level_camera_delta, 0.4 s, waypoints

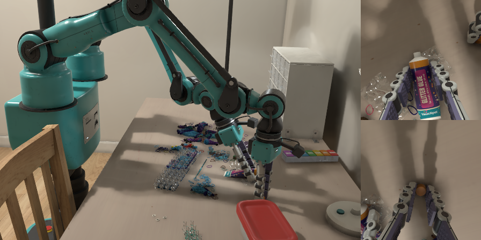R 234 520 882, 0 100 0, -60 0 -80, 18. L 227 518 1010, 48 87 -15, -30 0 -95, 35. Camera 541, 1 33 94, 100 -2 0

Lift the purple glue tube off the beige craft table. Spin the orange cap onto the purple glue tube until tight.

R500479501500501500495 L500481501500500500490
